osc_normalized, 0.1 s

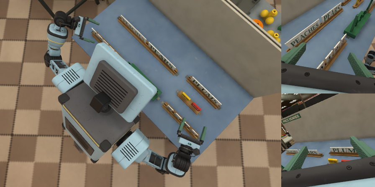R 390 -386 1180, 91 40 -8, 40 -91 -8, 110. L 372 441 1066, 53 -64 -56, -84 -50 -22, 110. Base. Camera 189 -179 2093, 12 12 -99, 73 -69 0

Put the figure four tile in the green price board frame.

[0.032, 0.002, -0.035, -0.043, 0.022, 0.080, -0.89, 0.059, -0.004, -0.013, -0.073, 0.025, -0.059, -0.87, 0.000, 0.000, 0.000]
